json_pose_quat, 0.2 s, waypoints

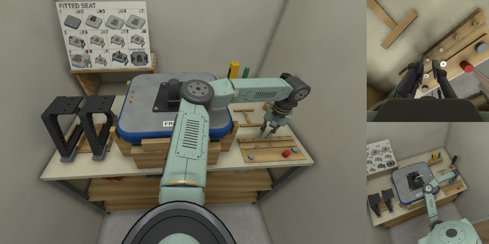R 646 -421 780, 0 0 -100, -65 -76 0, 20. Base. Head -4 47. Camera 236 -6 1328, 68 -5 -73, -7 -100 0
{"arm": {"position": [0.646, -0.421, 0.780], "rotation": [0.000, 0.938, -0.346, -0.002], "gripper": 0.020}, "base": [0.000, 0.000, 0.000], "head": [-0.069, 0.820]}

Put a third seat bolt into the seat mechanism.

{"arm": {"position": [0.646, -0.421, 0.773]}}
